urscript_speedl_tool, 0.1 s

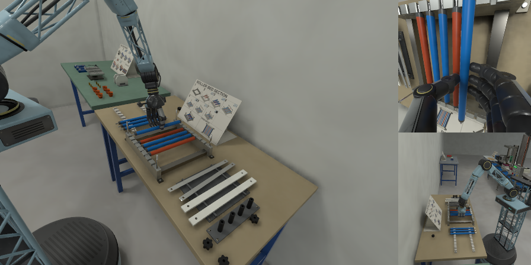R -167 570 941, 23 93 -28, -59 36 73, 15, tips 0 -21 175, 30 18 178, 0 17 178, -30 17 178. Base. Camera 1519, 6 53 84, 99 -10 0

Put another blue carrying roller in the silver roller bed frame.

speedl(in_tool([0.000, 0.000, 0.013, 0.00, 0.00, 0.00]), a=5)
rq_move(254)
set_thumb([0.000, 0.000, 0.000])
set_index([0.000, 0.000, 0.000])
set_middle([0.000, 0.000, 0.000])
set_ring([0.000, 0.000, 0.000])
set_base([0.000, 0.000, 0.00])
